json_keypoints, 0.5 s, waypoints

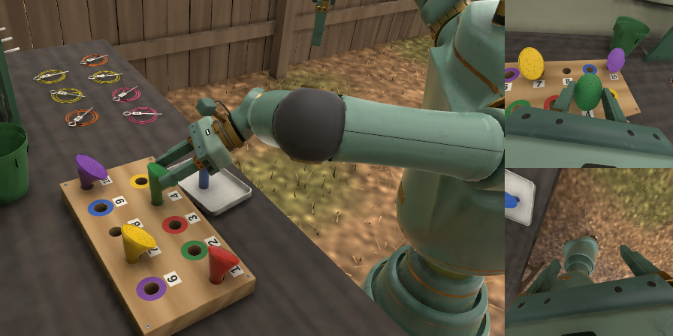R 395 -194 1107, 0 0 -100, 0 -100 0, 110. L 627 169 933, 76 38 -53, 43 -90 -3, 49. Camera 402 814 1466, 8 -79 -60, -98 -17 9
{"right": {"points": [395.3, -193.5, 1226.7, 395.1, -128.6, 1106.7, 395.1, -258.6, 1106.7]}, "left": {"points": [535.6, 124.1, 996.3, 641.6, 138.2, 932.0, 612.4, 200.3, 934.1]}}

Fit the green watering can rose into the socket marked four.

{"right": {"points": [395.2, -193.6, 1226.6, 395.1, -128.7, 1106.6, 395.1, -258.7, 1106.6]}, "left": {"points": [534.2, 122.7, 981.5, 638.7, 141.8, 918.2, 613.6, 195.2, 920.4]}}
